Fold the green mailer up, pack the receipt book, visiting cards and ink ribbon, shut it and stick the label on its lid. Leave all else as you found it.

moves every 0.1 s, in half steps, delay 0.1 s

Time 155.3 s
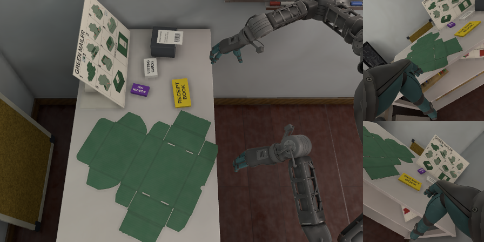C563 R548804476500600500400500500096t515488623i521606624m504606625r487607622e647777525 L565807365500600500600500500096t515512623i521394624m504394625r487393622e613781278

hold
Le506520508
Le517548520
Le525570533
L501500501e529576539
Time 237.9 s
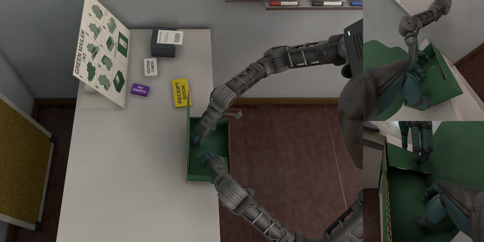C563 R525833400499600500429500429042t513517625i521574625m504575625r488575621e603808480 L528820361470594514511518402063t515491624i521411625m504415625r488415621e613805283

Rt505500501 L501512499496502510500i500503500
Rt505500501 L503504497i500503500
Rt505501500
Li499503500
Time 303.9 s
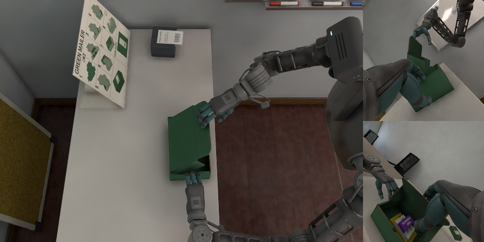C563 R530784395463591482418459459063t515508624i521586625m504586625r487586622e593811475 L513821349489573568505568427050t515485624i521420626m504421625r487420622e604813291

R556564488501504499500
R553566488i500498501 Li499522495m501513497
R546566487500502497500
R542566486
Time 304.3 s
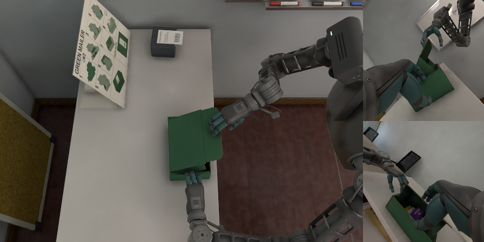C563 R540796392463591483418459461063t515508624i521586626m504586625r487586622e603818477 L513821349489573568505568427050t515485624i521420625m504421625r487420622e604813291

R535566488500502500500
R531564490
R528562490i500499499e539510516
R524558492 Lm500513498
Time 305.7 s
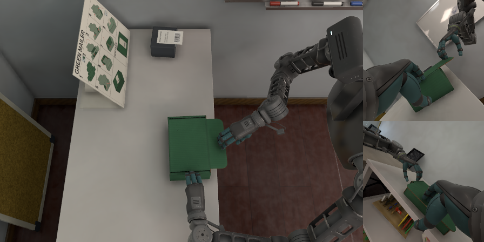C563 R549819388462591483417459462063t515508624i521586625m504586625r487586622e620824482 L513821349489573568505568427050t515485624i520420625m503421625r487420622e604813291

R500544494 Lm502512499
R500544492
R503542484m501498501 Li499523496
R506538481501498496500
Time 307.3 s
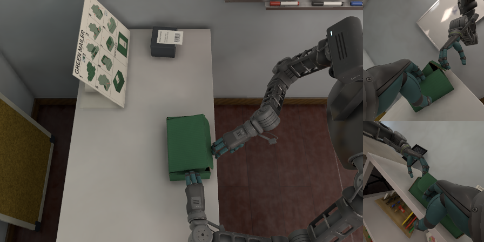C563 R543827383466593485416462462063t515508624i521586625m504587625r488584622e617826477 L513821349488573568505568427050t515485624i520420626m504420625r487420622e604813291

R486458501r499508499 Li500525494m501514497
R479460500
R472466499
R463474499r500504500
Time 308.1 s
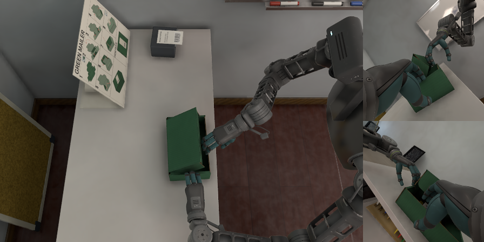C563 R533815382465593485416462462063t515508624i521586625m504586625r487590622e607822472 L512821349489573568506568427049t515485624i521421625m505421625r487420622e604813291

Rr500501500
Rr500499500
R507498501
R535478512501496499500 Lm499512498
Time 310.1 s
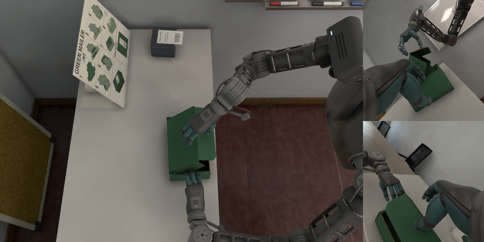C563 R516785380483598489416479449063t515508624i521586625m504586625r487587622e577796464 L512821349489573567506568427050t515485624i521420626m504420626r487420622e604813291

hold
Li499525494
R506504503
R506506503
hold
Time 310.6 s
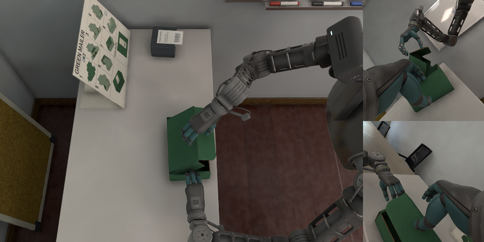C563 R516785381482598489416479449063t515508624i521586625m504586625r487587622e578797465 L512821349489573568505568427050t515485624i521421625m504421625r487420622e604813291

R504502501 Lm500510498
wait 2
R513522498504500493500
R520544496508502488500
R520556496508502488500
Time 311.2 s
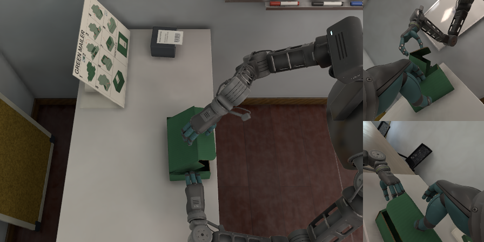C563 R517787381483598490416481449063t515508624i521586625m504586625r487587622e578797465 L512821349489573568505568427050t515485624i521421625m504421625r487420622e604813291

R513552498504500493500 Lm500510499
R507552501503500494500
R501550501504500496500
R486542501501500499500
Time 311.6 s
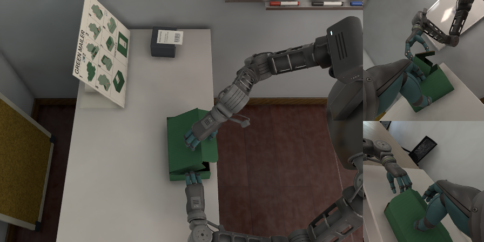C563 R519797380490599494415488449064t516507624i521586625m504586625r487587622e580800464 L513821349489573568505568427050t515485624i521421625m504421625r487420622e604813291

R473534500497500503500t499502500 Li500525495
R476534503494500510500
R492540503491500516500t497505501
R509546505488500522500t497507501 Lm500510499
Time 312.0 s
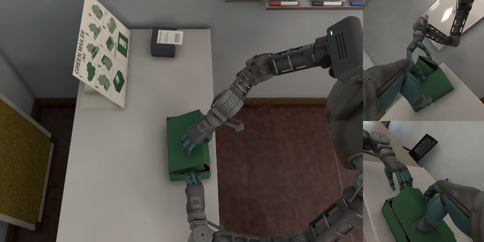C563 R515804380488599493415486449067t517503624i521586625m504586625r487587622e582803465 L512821349489573567505568427050t515485624i521420625m504421625r487420622e604813291

R519546506487500523500t496509501
R516532506491498516500t496510500
Rt496509500
Rt498505500i500497500m500499500r500496500 Li500526494
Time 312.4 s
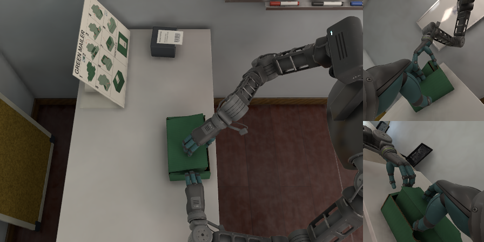C563 R517812380475596486418472451065t516506625i521586625m504586625r487586622e591810471 L513821349488573568506568427050t515485624i521420625m504421625r487420622e604813291

Rt499511500i500492500m500496500r500493500
Rt500519498i500488499m500494499
R507502507503500494500t500518499i500490500m500496499r500498500
R519502517509500484500t499509500i500497500m500501500r500503500 Lm500509499
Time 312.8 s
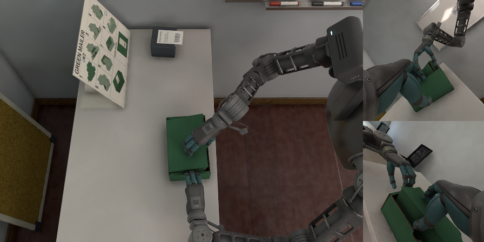C563 R516812380475596485418471451060t516508625i521583625m504583625r487581622e591810472 L512821349488573567506568427050t515485624i521420625m504421625r487420622e604813291

R525504523514500475500t499498500i500502500m500504500r500507500 L507536504
R525506523517500475500t498493499i500503500m500504500r500507500 L506526503
R521508516513500479500t497493499m500503500 L506510503
R515508508510500482500t499496500 L504490498
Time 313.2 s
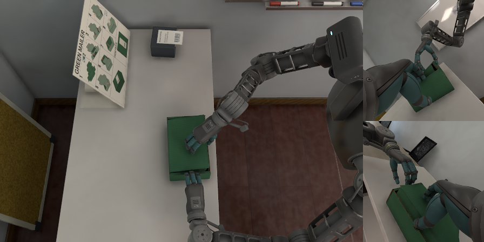C563 R520812384487599492415484449063t516509625i521587625m504587625r487586622e588808471 L512821349489573567506568427049t515485624i521421625m504422625r487420622e604813291

R510510501508500485500i499500500 L501478499486494495500
R505508497505500491500t500501500 L495472506480488495500i500501500m500497500
R504508498503500494500t500501500m500500501 L490474518474482493500i500481505m500493501
R501508501504500496500i500499500 L491482525471480490500i500478505m500493501
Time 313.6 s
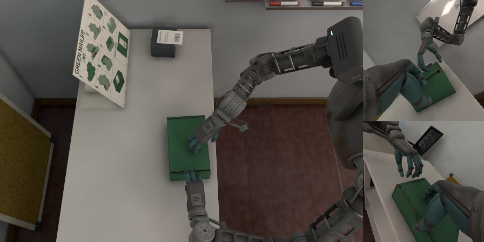C563 R523814385496600497414495449068t515505624i521589625m504589625r487588622e586807469 L512817349489579560511561422034t515485624i521443621m504428624r487420622e603811288

R503510500504500496500m500499501 L491484525470480489500e487472475
R503508500504500496500 L491486522468480490500i500494500m500498500
R501506499501500496500 L491488516476482494500i500498500
Rm500498500 L496494510487490496500i500499500m500499500
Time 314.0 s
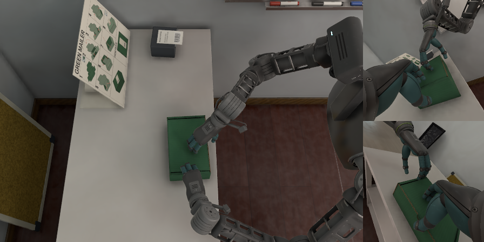C563 R523815385499600500414499449068t515506624i521588625m504590626r487588622e586806469 L510814353488591541526542413049t515485624i521422625m504422625r487420622e600805284

Rm500498500
R501506501501500499500
R501504501
R501504501
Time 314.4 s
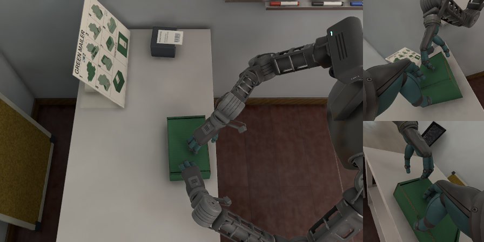C563 R523815385499600500414499448067t515506624i521588625m504589626r487588622e585806468 L510813354488593535531537412050t515485624i521421625m504421625r487420622e599804284

Rm500498499
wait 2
L501502501
Rm501500500
Rm500501500
Rm500501501
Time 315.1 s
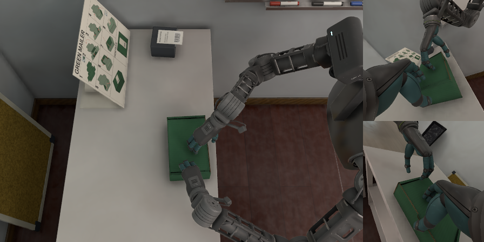C563 R523815385500600500414500449066t515506624i521588625m504587625r487588622e585806468 L510814355488593535530537412050t515485624i521421625m504421625r487420622e599804284

hold
R500496506t500506500i500493500m500494500r500494500
R503476532t500512500i500487500m500488500r500488500
R504454565499502504500t500512500i500488500m500488500r500488500
R502460593498508511500t500511500i500488500m500488500r500488500e524494575
R500486605497512519500t500510500i500495500m500495500r500495500e548504591
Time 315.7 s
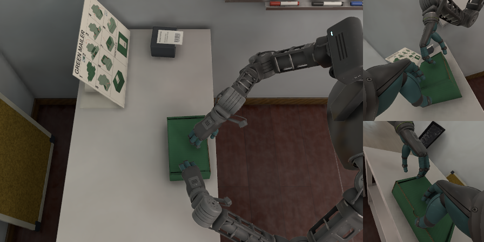C563 R524811391499600500414499449046t515516624i521576625m504576625r487577622e586805473 L510814354488593535530537412050t515485624i521421625m504421625r487420622e599804284

R498506611496514523500t500502500i500495500m500495500r500495500
R499510603494514522500t500503500
R498506568498510514500t500504499i500497500
Rt501517496i500491498m500495499
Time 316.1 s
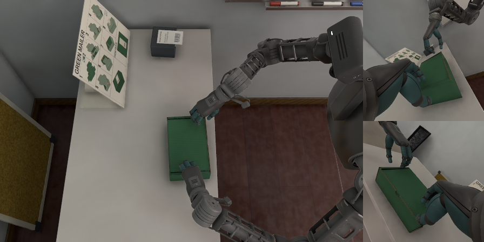C563 R523809412485599497411485457032t515522624i521569625m504569625r487570622e598807491 L510814355488593535530537412050t515485624i521421625m504421625r487420622e600804284

R497500500t500505499i500497499m500498499
Rt500497501i500502500m500501500
hold
Ri500503501
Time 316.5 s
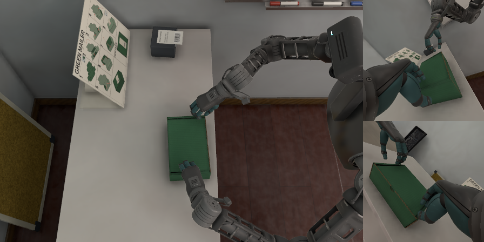C563 R522810415482598498411483459020t515530623i521565624m504567625r487569622e600807494 L510814354488593535531537412050t515485624i521421625m504421625r487420622e600804284

hold
R496498499
hold
hold
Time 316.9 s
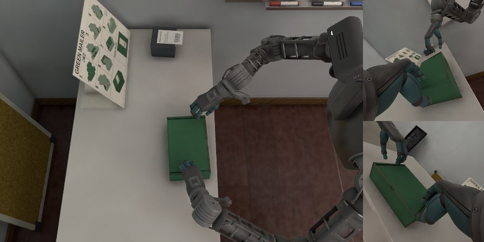C563 R522810415482598498411483459027t515526624i521568625m504568625r487569622e600807493 L510814355488593535530537412050t515485624i521421625m504421625r487420622e600804284

hold
hold
Re504510490
Re512532468
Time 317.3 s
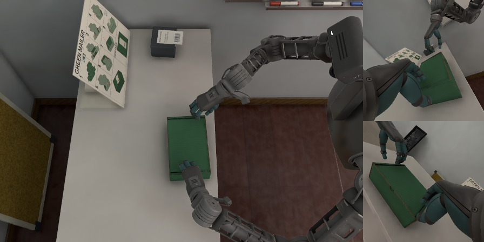C563 R522809416482598498411483459027t515526624i521568625m504568625r487569622e600806493 L510814355488593535530537412050t515485624i521421625m504421625r487420622e600804284

R500500497e518550447
Re522556434
Re523552429
R500500500500500500500e524548425
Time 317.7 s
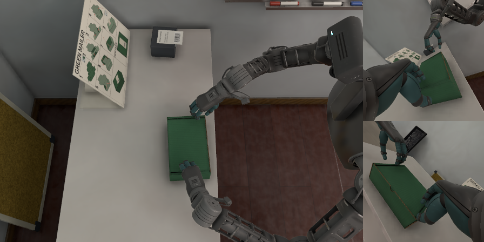C563 R522809415482598498410483459027t515526624i521568625m504568625r487569622e603815484 L510814354488593535531537412050t515485624i521421625m504421625r487420622e600804284

Re525544421
Re524538417
Re523532414
Re520524424
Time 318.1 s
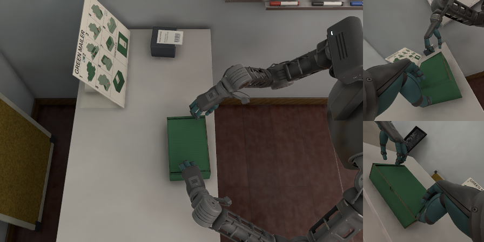C563 R522809415482598497410483459027t515526624i521568625m504568625r487569622e608823469 L510814355488593535531537412050t515485624i521421625m504421625r487420622e599804284

hold
hold
hold
hold
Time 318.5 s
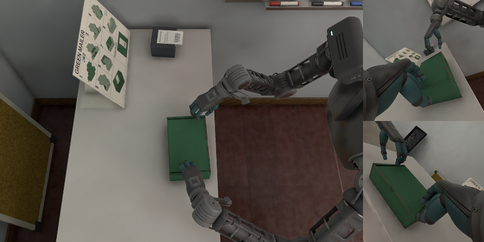C563 R522810416482598498410483459027t515526624i521568625m504568625r487569622e610827459 L510814355488593535530537412050t515485624i521421625m504421625r487420622e599804284

hold
R500504543498506509500e523502550
R497508588495512520500e551510578
R497512618494516524500e574514577
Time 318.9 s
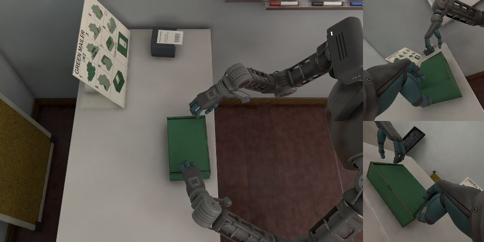C563 R521810420478598497410479462027t515526624i521568625m504568625r487569622e611827462 L510813354487593535530537412050t515485624i521421625m504421625r487420622e600804284

R498512613494516524500
R496510609494516524500
R495510608496518526500
R495512614496518526500
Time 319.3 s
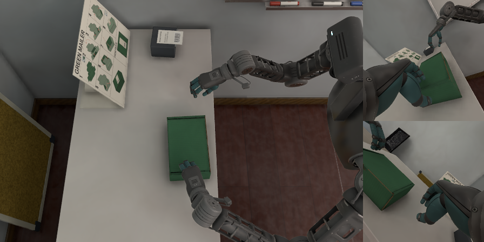C563 R520812443461592497412462473027t515526624i521568625m504568625r487569622e626829475 L510814354488593535530537412050t515485624i521421625m504421625r487420622e600804284

R496512612496516526500
R496512612496516526500
R493512609496516526500e559500509
R493512609496518523500
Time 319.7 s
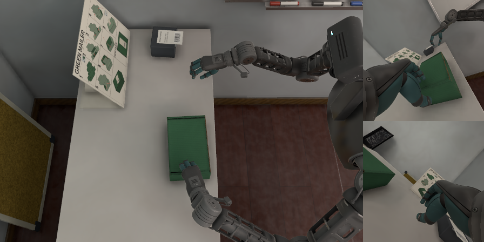C563 R519813466445584499417446484027t515526624i521568625m504568625r487569622e641829481 L510814355488593535530537412050t515485624i521421625m504421625r487420622e600804284

R495512611496518523500
R495512611494516524500
R495514611496516526500
R495512611496518526500
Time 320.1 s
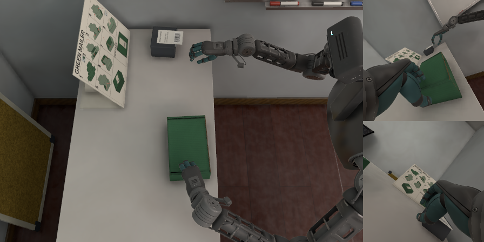C563 R517815488432574503426433495027t515526624i521568625m504568625r487569622e650828484 L510814355488593535530537412050t515485624i521421625m504421625r487420622e599804284

R495512608496518526500
R493512609496516526500
R494512602496516523500 L500500500
R497508570498512514500
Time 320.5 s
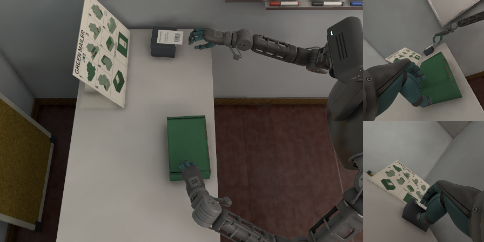C563 R515817511421561510439421505027t515526624i521568625m504568625r487569622e654825490 L510814354488593535531537412050t515485624i521421625m504421625r487420622e599804284

R499504526
hold
R500500497500500500500
hold
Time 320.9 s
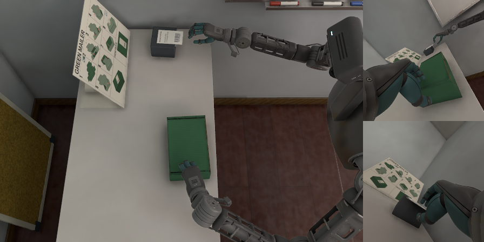C563 R515818517419557512443418508027t515526624i521568625m504568625r487569622e655823493 L510814354488593535530537412050t515485624i521421625m504421625r487420622e600804284

hold
R476500500
R452500503
R438498506
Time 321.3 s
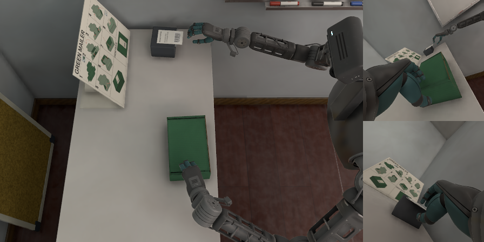C563 R512818517419557512443418508027t515526624i521568625m504568625r487569622e653823493 L510814354488593535531537412050t515485624i521421625m504421625r487420622e599804284

R441498509
R455500505
R469502502
R484500499
